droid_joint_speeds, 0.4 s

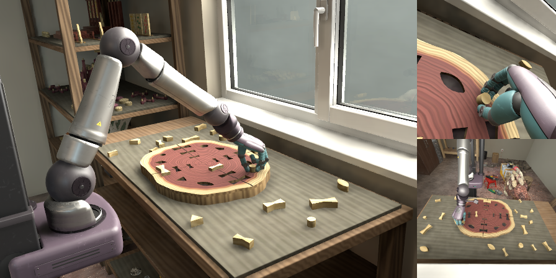R joints -14 32 -9 98 -30 17 55, 630 45 62, 3 7 -100, 94 -34 1, 18, tips 14 32 124, 21 67 126, 5 62 125, -10 41 66, -22 39 60. Torso joints 516. Base. Camera -94 -978 582, 46 83 -31, 86 -50 -6

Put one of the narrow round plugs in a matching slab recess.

[-0.07, -0.14, -0.02, 0.00, -0.04, 0.21, -0.03, 0.51, 0.002, -0.033, 0.000, 0.005, 0.023, -0.002, 0.003, 0.032, 0.001, 0.000, 0.000, 0.000, 0.000, 0.000, 0.000, 0.001, 0.000, 0.000, 0.000]
